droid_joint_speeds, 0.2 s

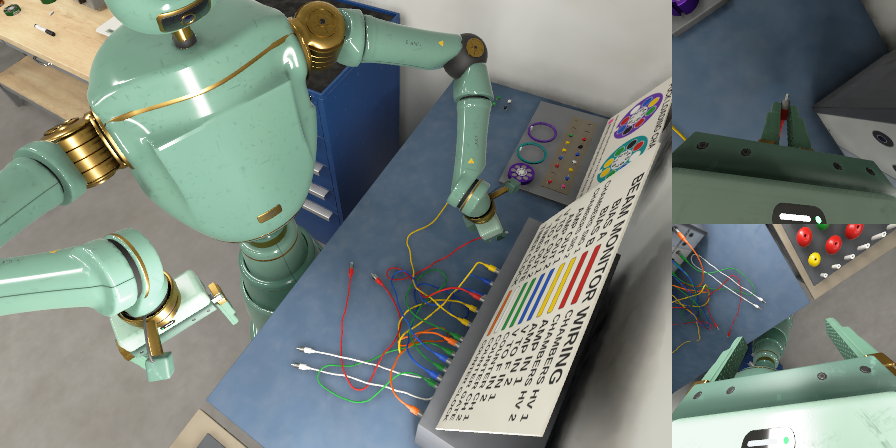R joints 119 48 -100 109 -109 115 -159, 419 -223 406, 0 0 -100, 0 -100 0, 110. L joints 61 62 -94 98 65 -86 -35, 427 443 63, 19 43 -88, 91 -41 0, 11. Torso joints 430. Base. Camera 749 -115 993, -52 23 -82, 55 83 -11

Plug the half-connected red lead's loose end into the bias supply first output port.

[0.00, 0.00, 0.00, 0.01, 0.00, 0.00, 0.01, 0.00, 0.20, 0.30, 0.09, 0.54, 0.09, -0.15, -0.41, 1.00, 0.000, 0.000, 0.000, 0.00]
